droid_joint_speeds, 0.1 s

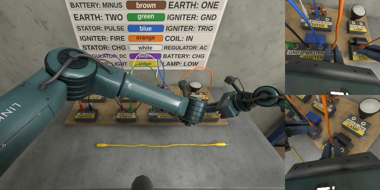R joints 94 70 -114 103 -68 29 -35, 514 -264 56, 45 54 -71, 77 -64 0, 10. L joints 95 -13 -115 80 -129 66 102, 511 -159 56, 70 -12 -70, -17 -99 0, 10. Torso joints 352. Base. Head 0 40. Camera 115 0 469, 76 0 -64, 0 -100 0

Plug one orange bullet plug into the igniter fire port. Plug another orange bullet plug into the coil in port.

[0.00, 0.00, 0.00, 0.00, 0.00, 0.00, 0.00, 1.00, 0.00, 0.00, 0.00, 0.00, 0.00, 0.00, 0.00, 1.00, 0.000, 0.000, 0.000, 0.00, 0.00, 0.00]
